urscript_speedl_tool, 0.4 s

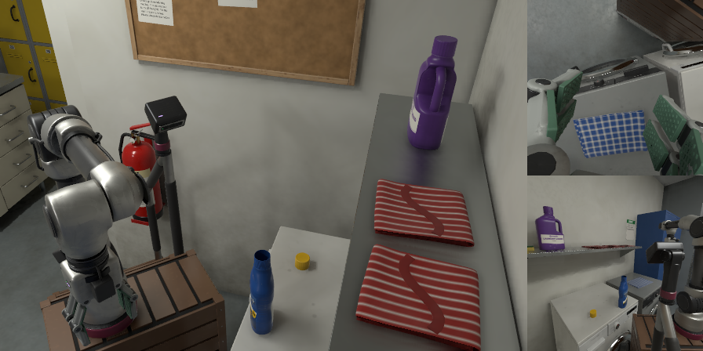R -282 688 548, -1 100 0, 75 1 66, 78. Camera 1121, 1 56 83, 100 -1 0

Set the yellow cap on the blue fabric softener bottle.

speedl(in_tool([0.041, 0.232, 0.049, -0.01, -0.01, -0.64]), a=5)
rq_move(78)
